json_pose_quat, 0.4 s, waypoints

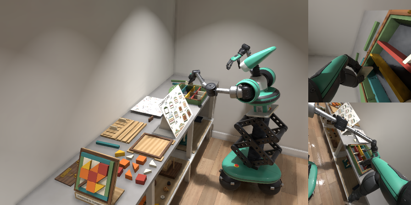R 365 -178 306, -1 0 -100, 61 79 -1, 96, tips 15 -12 123, 21 106 124, 4 106 125, -13 107 122, -28 104 102. L 757 -11 105, 56 10 -82, -23 97 -4, 3, tips 15 -37 124, 23 -55 126, 6 -55 125, -10 -43 56, -22 -42 51. Base. Camera -577 2156 1089, 58 -69 -43, -77 -64 0
{"right": {"position": [0.365, -0.178, 0.306], "rotation": [0.004, -0.324, -0.946, 0.003], "gripper": 0.096, "thumb": [0.015, -0.012, 0.123], "index": [0.021, 0.106, 0.124], "middle": [0.004, 0.106, 0.125], "ring": [-0.013, 0.107, 0.122], "little": [-0.028, 0.104, 0.102]}, "left": {"position": [0.757, -0.011, 0.105], "rotation": [0.300, -0.118, 0.946, 0.015], "gripper": 0.003, "thumb": [0.015, -0.037, 0.124], "index": [0.023, -0.055, 0.126], "middle": [0.006, -0.055, 0.125], "ring": [-0.010, -0.043, 0.056], "little": [-0.022, -0.042, 0.051]}, "base": [0.000, 0.000, 0.000]}

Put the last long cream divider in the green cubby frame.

{"right": {"position": [0.365, -0.178, 0.307]}, "left": {"position": [0.758, -0.011, 0.098], "rotation": [0.301, -0.119, 0.946, 0.013], "gripper": 0.000, "thumb": [0.015, -0.043, 0.123], "index": [0.023, -0.052, 0.125], "middle": [0.006, -0.053, 0.124], "ring": [-0.010, -0.042, 0.057], "little": [-0.021, -0.041, 0.052]}}
